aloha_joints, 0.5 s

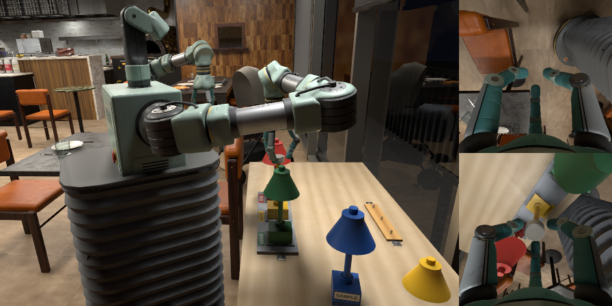R joints 99 35 -82 125 -122 122 71, 395 -133 224, 6 -3 -100, -92 38 -7, 45, tips 0 -30 146, 26 15 146, -26 15 147. L joints 127 73 -103 120 -117 132 -91, 354 379 288, 0 0 -100, -2 -100 0, 29, tips 0 23 146, 20 -11 146, -19 -11 146. Torso joints 326. Base. Camera -129 -935 559, 39 86 -32, 91 -42 -3
[2.221, 1.278, -1.791, 2.092, -2.048, 2.298, -1.593, 0.20, 0.000, 0.023, 0.146, 0.020, -0.011, 0.146, -0.019, -0.011, 0.146, 1.729, 0.614, -1.435, 2.179, -2.128, 2.122, 1.238, 0.31, 0.000, -0.030, 0.146, 0.026, 0.015, 0.146, -0.026, 0.015, 0.147, 0.326, 0.000, 0.000, 0.000]

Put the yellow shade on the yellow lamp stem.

[2.220, 1.277, -1.791, 2.092, -2.047, 2.298, -1.591, 0.20, 0.000, 0.023, 0.146, 0.020, -0.011, 0.146, -0.019, -0.011, 0.146, 1.832, 0.820, -1.489, 2.077, -2.080, 2.140, 0.925, 0.32, 0.000, -0.031, 0.146, 0.026, 0.015, 0.147, -0.026, 0.015, 0.147, 0.326, 0.000, 0.000, 0.000]
